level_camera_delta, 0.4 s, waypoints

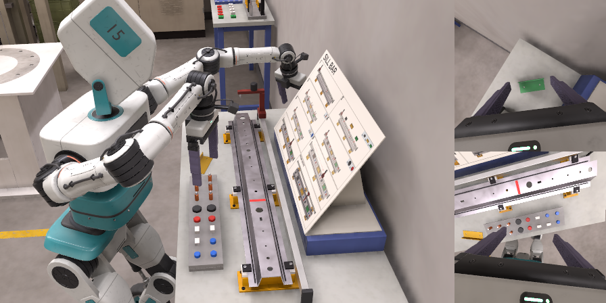R -82 751 1070, 0 100 0, -30 0 -95, 128. L 261 901 1722, 21 96 21, 69 1 -72, 108. Base. Camera 982, -2 55 84, 100 3 0

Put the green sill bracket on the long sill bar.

R500500500 L501563501500498499500 B500500500
